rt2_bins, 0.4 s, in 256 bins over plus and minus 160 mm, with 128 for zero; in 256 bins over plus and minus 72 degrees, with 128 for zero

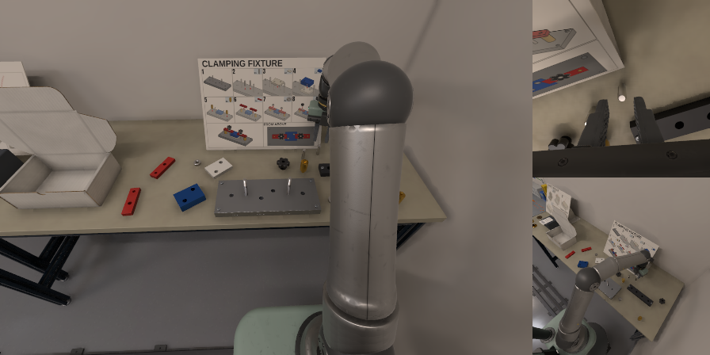R 603 -60 76, 0 0 -100, -26 -96 0, 28. Camera 11 147 547, 66 -2 -75, -4 -100 0

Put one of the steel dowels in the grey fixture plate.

0 127 127 101 128 128 128 200
